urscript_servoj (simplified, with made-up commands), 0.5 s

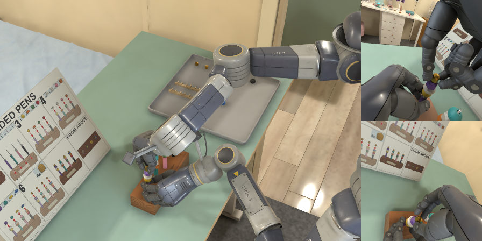R joints -8 84 -82 58 46 -107 108, 576 15 157, 0 0 -100, 65 -76 0, 11, tips 14 33 125, 24 59 126, 6 59 125, -10 41 61, -21 40 55. L joints 8 31 -66 88 -32 -82 141, 577 16 86, 73 -37 -57, -45 -89 0, 5, tips 15 -36 124, 21 -54 125, 4 -58 125, -12 -52 122, -27 -53 109. Torso joints 628. Base. Camera 393 808 1111, 9 -71 -70, -99 -12 0
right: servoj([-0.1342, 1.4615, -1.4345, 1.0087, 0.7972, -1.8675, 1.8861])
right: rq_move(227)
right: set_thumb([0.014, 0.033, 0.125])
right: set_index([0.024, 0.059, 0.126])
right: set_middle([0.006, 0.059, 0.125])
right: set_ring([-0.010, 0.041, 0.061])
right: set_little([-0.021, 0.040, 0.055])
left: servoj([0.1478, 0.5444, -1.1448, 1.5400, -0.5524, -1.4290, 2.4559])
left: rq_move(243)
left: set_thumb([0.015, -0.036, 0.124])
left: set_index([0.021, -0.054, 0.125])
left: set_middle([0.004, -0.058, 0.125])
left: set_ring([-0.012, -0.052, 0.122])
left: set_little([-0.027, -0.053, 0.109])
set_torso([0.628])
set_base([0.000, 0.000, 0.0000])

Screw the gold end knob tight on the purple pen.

right: servoj([0.2745, 1.4431, -1.4835, 1.4312, 0.9116, -1.2494, 0.9728])
right: rq_move(210)
right: set_thumb([0.015, 0.031, 0.124])
right: set_index([0.024, 0.063, 0.126])
right: set_middle([0.006, 0.063, 0.125])
right: set_ring([-0.010, 0.041, 0.065])
right: set_little([-0.021, 0.040, 0.059])
left: servoj([0.1504, 0.5417, -1.1461, 1.5396, -0.5547, -1.4262, 2.4583])
left: rq_move(255)
left: set_thumb([0.016, -0.047, 0.120])
left: set_index([0.020, -0.049, 0.123])
left: set_middle([0.005, -0.052, 0.122])
set_torso([0.629])
set_base([0.000, 0.000, 0.0002])
